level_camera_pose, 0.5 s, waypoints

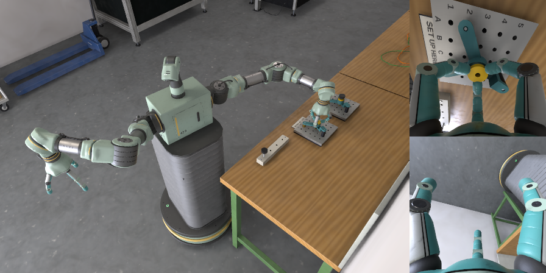R -620 913 677, 0 100 0, 84 0 54, 142, tips 0 -82 147, 71 41 147, -71 41 147. L 548 1194 1209, 0 100 0, 100 0 -6, 28, tips 0 22 132, 19 -11 132, -19 -12 132. Base. Camera 1264, -6 72 69, 100 8 0
R345728419500600500584500554142t500500500i500500500m500500500 L637799552500600500600500494028t500500500i500500500m500500500 B500500500

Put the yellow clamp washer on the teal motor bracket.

L637799552500600500600500494032t500502500i502499500m498499500
